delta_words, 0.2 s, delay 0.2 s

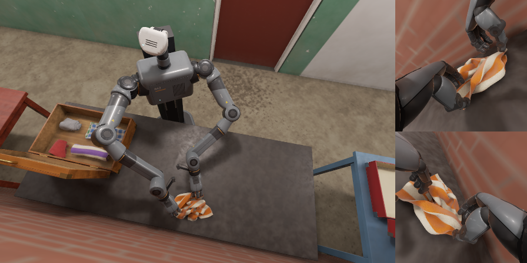R -106 1166 29, 1 100 0, 53 0 -84, 40, tips 17 18 124, 26 75 125, 6 75 125, -15 75 121. L 13 1181 111, 5 97 -24, -20 24 95, 37, tips 17 -20 123, 26 -74 124, 6 -74 124, -15 -74 121. Base. Camera 1999, 2 92 39, 100 -3 0

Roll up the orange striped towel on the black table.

R right 5 down 14 ccw 2 open 1t500500500i500500500m500500500r500500500 L down 21 away 1 tipaway 0 open 1t500500500i500500500m500500500r500501500 B500500500
